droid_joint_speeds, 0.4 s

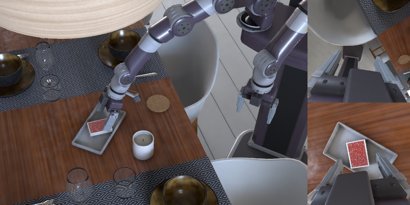R joints 42 77 23 40 -2 16 6, 504 -586 59, 29 -27 -92, -71 -70 -2, 94. L joints -34 32 16 94 0 39 34, 412 -47 282, 0 0 -100, 0 -100 0, 94. Torso joints 790. Camera 1584 157 1530, -61 -30 -73, -46 89 2

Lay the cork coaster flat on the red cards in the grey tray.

[0.10, -0.85, 0.74, 0.83, 0.11, -0.80, -0.20, 0.00, 0.00, 0.01, 0.00, -0.01, 0.00, 0.01, 0.00, 0.00, 0.000]
